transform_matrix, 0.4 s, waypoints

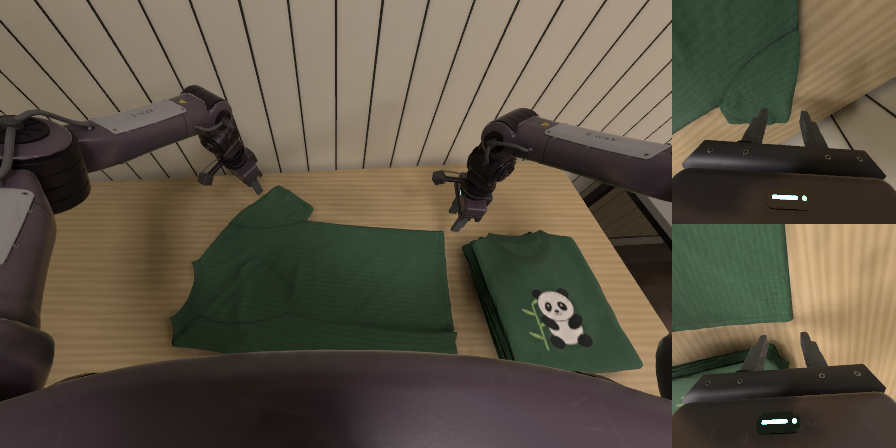R 531 -317 106, 0 0 -100, 99 -12 0, 47. L 644 237 111, 15 -7 -99, 66 75 5, 46. Base. Head 0 58. Camera 126 -1 735, 53 0 -85, 0 -100 0
right matrix: 0.117 0.993 0.000 0.531 0.993 -0.117 0.000 -0.317 0.000 0.000 -1.000 0.106; gripper: 0.047
left matrix: -0.733 0.663 0.153 0.644 0.661 0.747 -0.069 0.237 -0.160 0.051 -0.986 0.111; gripper: 0.046
base: 0.000 0.000 0.000
head: -0.003 1.012

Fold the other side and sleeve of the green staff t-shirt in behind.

right matrix: 0.117 0.993 0.001 0.553 0.993 -0.117 0.000 -0.312 0.000 0.001 -1.000 0.050
left matrix: -0.674 0.662 0.328 0.700 0.595 0.750 -0.289 0.221 -0.437 0.001 -0.899 0.049
head: -0.005 1.011
